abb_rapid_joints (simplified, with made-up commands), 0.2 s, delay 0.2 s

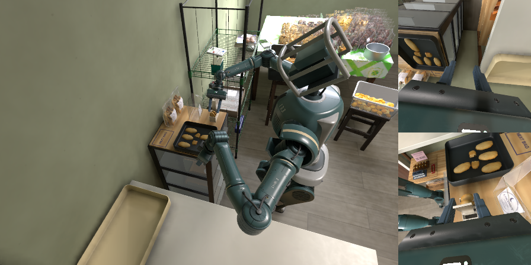R joints 84 44 -95 86 -49 58 -71, 501 -96 966, -8 72 -68, 99 11 0, 42. L joints 113 82 -102 134 -98 79 -132, 393 304 1048, 41 -4 -91, 9 100 0, 42. Torso joints 411. Base. Camera 100 809 1874, 33 -58 -74, -90 -42 -8
T_ROB_R: MoveAbsJ [84.3,44.1,-95.4,85.7,-48.9,57.8,-71.2], v10, fine, tool0;
T_ROB_R: g_MoveTo 42.1;
T_ROB_L: MoveAbsJ [112.7,82.5,-101.9,134.0,-98.4,78.7,-132.4], v10, fine, tool0;
T_ROB_L: g_MoveTo 41.7;
Set_torso [410.5];
Set_base [0.0,0.0,0.0];

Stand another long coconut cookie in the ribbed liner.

T_ROB_R: MoveAbsJ [93.4,43.9,-94.9,88.9,-49.7,60.5,-66.5], v200, fine, tool0;
T_ROB_L: MoveAbsJ [112.5,82.5,-102.0,134.0,-98.6,78.6,-132.4], v10, fine, tool0;
Set_torso [411.3];
Set_base [-0.1,0.0,0.0];
